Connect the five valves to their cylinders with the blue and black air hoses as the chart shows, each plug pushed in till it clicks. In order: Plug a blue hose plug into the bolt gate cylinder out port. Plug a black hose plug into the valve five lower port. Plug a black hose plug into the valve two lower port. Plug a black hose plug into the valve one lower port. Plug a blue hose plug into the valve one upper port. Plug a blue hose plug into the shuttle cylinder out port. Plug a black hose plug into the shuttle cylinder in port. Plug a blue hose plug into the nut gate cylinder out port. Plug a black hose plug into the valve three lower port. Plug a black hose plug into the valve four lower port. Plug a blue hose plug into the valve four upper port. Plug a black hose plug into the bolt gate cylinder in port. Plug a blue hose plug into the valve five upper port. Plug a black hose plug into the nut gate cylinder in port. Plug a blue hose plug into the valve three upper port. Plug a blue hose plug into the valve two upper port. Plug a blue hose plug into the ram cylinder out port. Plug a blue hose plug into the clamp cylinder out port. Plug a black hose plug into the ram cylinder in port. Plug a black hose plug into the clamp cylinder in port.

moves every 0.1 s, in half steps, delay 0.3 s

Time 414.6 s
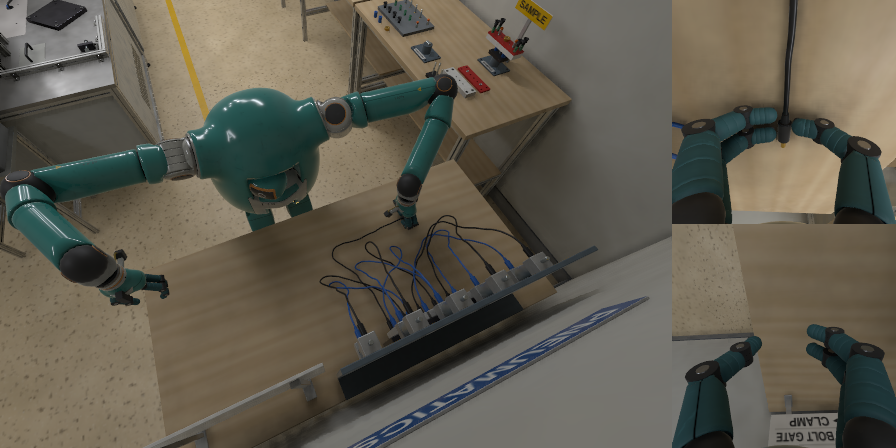C562 R388698298500600500592500540050t500466646i512533647m488533647e332648346 L574741382515599507456500590013t500516630i512486630m488486630e589650442

Li500502500m500499500
Lt500496497i500502499m500503498
Lt500489494i500505497m500508496
Lt500485491i500509494m500512494
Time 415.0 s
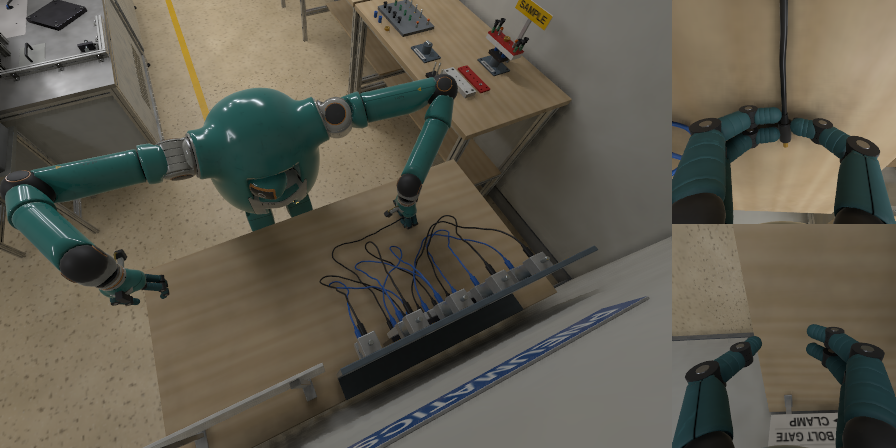C562 R388698298500600500592500540050t500466646i512533647m488533647e332648346 L574740382515599507456500590009t500516630i512490631m488489631e589650442

Lt500486492i500511494m500512494
Li500511494
L500490500t500486491m500513493
L498474498
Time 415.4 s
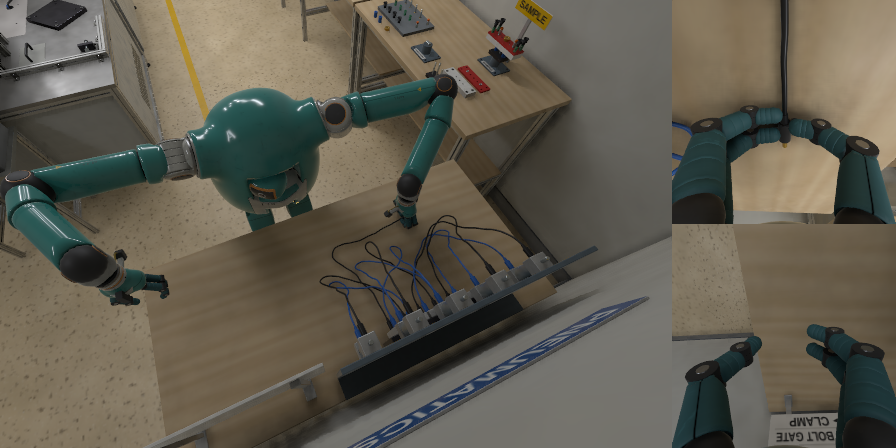C562 R388698298500600500592500540050t500466646i512533647m488533647e332648346 L574741382515599507456500590006t500513629i512491630m488489630e589650441

L495452492500504500500i500511494
L489434485500508500500
L480420473500518500500
L470408462502530500500
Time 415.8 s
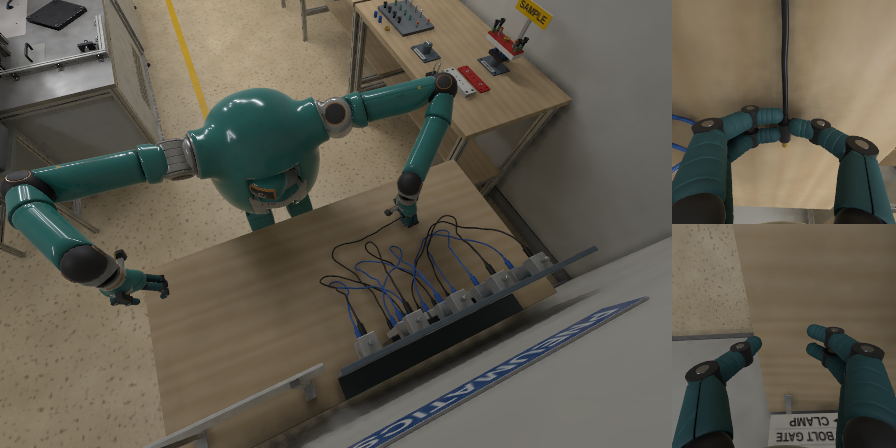C562 R388698298500600500592500540050t500466646i512533647m488533647e332648346 L574737382515599507456500590005t500513629i512491630m488489631e589649442

L465400458502540500500
L461394459500544500500
L456394463500548500500
L454394469500552500500
